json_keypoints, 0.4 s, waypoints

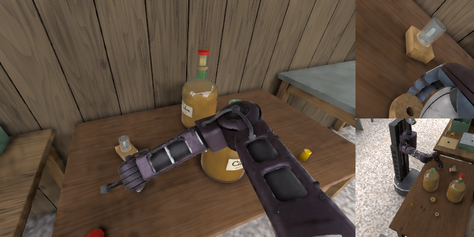R 491 32 731, 0 0 -100, 100 0 0, 37, tips 13 11 105, 20 60 106, 5 59 105, -8 34 52, -17 33 47. Base. Head -13 37. Camera 136 -21 1248, 78 -19 -60, -23 -97 0
{"arm": {"points": [490.6, 32.5, 850.6, 462.4, 32.4, 730.6, 518.9, 32.5, 730.6], "thumb": [12.8, 10.5, 104.7], "index": [20.4, 59.9, 105.6], "middle": [4.8, 59.4, 105.1], "ring": [-8.3, 33.8, 51.7], "little": [-17.4, 33.1, 46.7]}, "base": [0.0, 0.0, 0.000], "head": [-0.235, 0.643]}

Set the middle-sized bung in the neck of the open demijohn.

{"arm": {"points": [490.7, 31.3, 863.2, 469.9, 31.3, 743.2, 511.6, 31.3, 743.2], "thumb": [15.0, 41.8, 96.6], "index": [18.2, 43.7, 101.4], "middle": [4.4, 43.0, 99.0], "ring": [-8.4, 33.8, 50.0], "little": [-17.5, 33.1, 44.4]}, "base": [-0.2, 0.1, 0.000]}
